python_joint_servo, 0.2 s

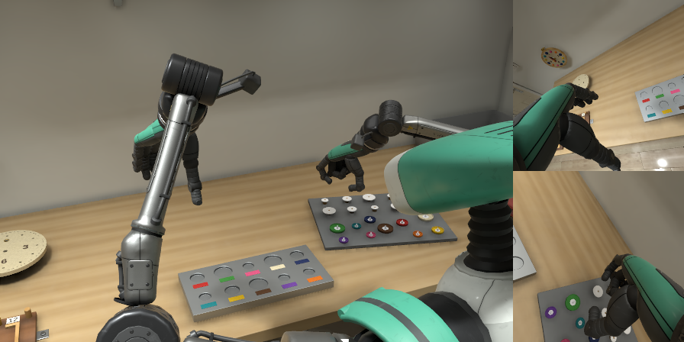R joints 111 56 -79 103 -103 73 -147, 597 -189 968, 0 1 -100, 96 27 0, 29, tips 16 17 107, 16 78 108, 6 44 74, -10 40 66, -22 39 59. L joints 121 59 -49 102 84 -115 38, 467 284 1185, 0 0 -100, -100 0 0, 96, tips 15 12 123, 21 -106 124, 4 -106 125, -13 -107 122, -28 -104 102. Torso joints 148. Base. Camera -242 613 1578, 75 -50 -44, -57 -82 -3
right.servo_j([1.932, 0.985, -1.387, 1.800, -1.790, 1.267, -2.568])
right.gripper.move(0.029)
right.move_thumb(0.016, 0.017, 0.107)
right.move_index(0.016, 0.078, 0.108)
right.move_middle(0.006, 0.044, 0.074)
right.move_ring(-0.010, 0.040, 0.066)
right.move_little(-0.022, 0.039, 0.059)
left.servo_j([2.114, 1.030, -0.854, 1.780, 1.463, -1.999, 0.661])
left.gripper.move(0.096)
left.move_thumb(0.015, 0.012, 0.123)
left.move_index(0.021, -0.106, 0.124)
left.move_middle(0.004, -0.106, 0.125)
left.move_ring(-0.013, -0.107, 0.122)
left.move_little(-0.028, -0.104, 0.102)
torso.move(0.148)
base.move(0.000, 0.000, 0.000)

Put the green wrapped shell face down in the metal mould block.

right.servo_j([1.869, 1.012, -1.402, 1.822, -1.809, 1.189, -2.606])
right.move_index(0.015, 0.078, 0.108)
right.move_middle(0.006, 0.043, 0.074)
